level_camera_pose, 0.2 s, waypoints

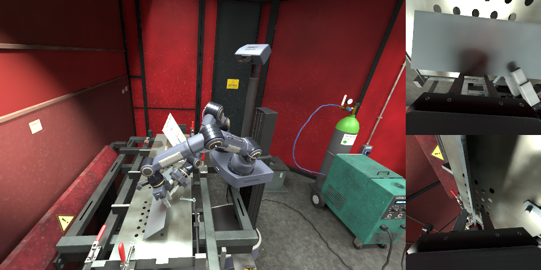R -157 697 779, -59 56 -58, 66 75 4, 30. L -138 682 694, 36 93 3, -7 0 100, 42. Base. Camera 836, 2 41 91, 100 -5 0
R461674445441556442566575504030 L466671423536593503493500600042 B500500500

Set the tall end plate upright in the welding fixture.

R461674445441556442566575504000 L465670423536593503492500600020
